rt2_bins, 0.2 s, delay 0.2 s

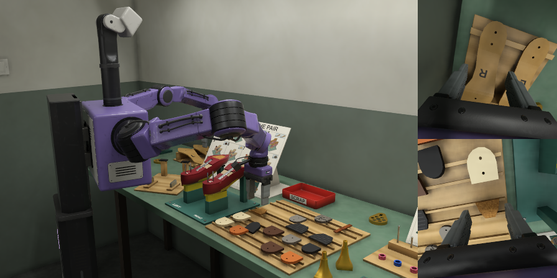R 487 -220 70, -1 0 -100, -23 97 0, 61. L 621 514 88, 0 0 -100, -93 -37 0, 68. Base. Camera -201 -1442 621, 37 90 -23, 92 -39 -3

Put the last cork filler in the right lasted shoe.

0 128 128 128 128 128 128 89 128 128 128 128 128 128 70 128 128 128
